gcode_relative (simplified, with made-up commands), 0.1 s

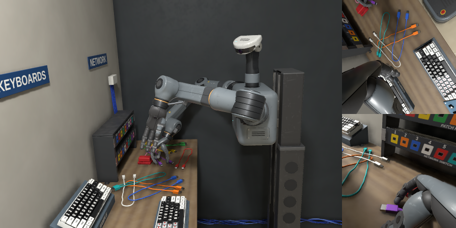R 524 -94 14, -11 40 -91, 98 22 -2, 32, tips 26 5 125, 25 64 122, 6 44 75, -13 40 67. L 471 362 290, 14 79 -60, -36 61 71, 96, tips 17 13 122, 29 -106 123, 6 -107 125, -18 -107 121. Base. Camera 291 1435 674, 10 -96 -25, -99 -9 -5

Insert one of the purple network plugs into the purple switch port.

T1 G91 G1 X0.0 Y0.0 Z0.0 A0.0 B0.0 C0.0 S27.1
T1 M100 (thumb) 1.5 5.4 -1.0
T1 M100 (index) -1.0 -8.0 -1.0
